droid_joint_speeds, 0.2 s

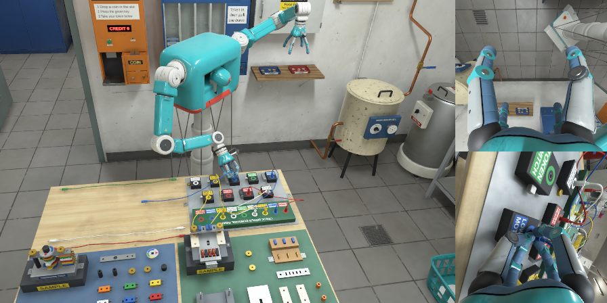R joints 12 32 -63 108 -22 -79 133, 376 -204 45, 70 -18 -70, 29 -81 50, 1, tips 0 0 120, 12 0 121, 0 14 121, -6 0 122. L joints 65 96 -29 111 -64 116 -49, 327 425 533, 0 0 -100, 0 -100 0, 126, tips 0 73 123, 73 0 123, 0 -73 123, -73 0 123. Torso joints 660. Base. Camera 1132 -1393 1267, -45 66 -60, 81 59 4

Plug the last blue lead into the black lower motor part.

[0.00, -0.01, 0.00, 0.00, 0.00, -0.01, 0.00, 1.00, 0.000, -0.008, 0.014, 0.011, 0.000, 0.020, 0.000, 0.008, 0.018, -0.007, 0.000, 0.022, 0.00, 0.00, 0.00, 0.00, 0.00, 0.00, 0.00, 0.00, 0.000, 0.000, 0.000, 0.000, 0.000, 0.000, 0.000, 0.000, 0.000, 0.000, 0.000, 0.000, 0.000, 0.000, 0.000, 0.00]
